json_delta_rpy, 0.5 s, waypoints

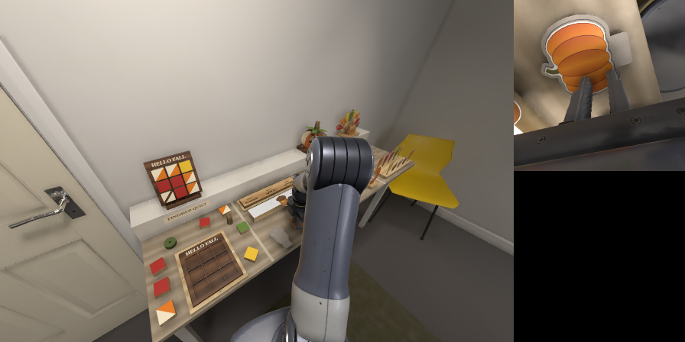R 440 -168 26, -4 -1 -100, -98 -17 4, 21. Base. Camera 25 130 664, 78 -21 -59, -26 -96 0

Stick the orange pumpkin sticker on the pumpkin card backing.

{"arm": {"position": {"x": 7.5, "y": -10.4, "z": 2.0}, "rotation": {"roll": 0.9, "pitch": -2.8, "yaw": 0.6}, "grip": 0.13}, "base": {"forward": 0.6, "left": 0.8, "turn_left": 0.0}}
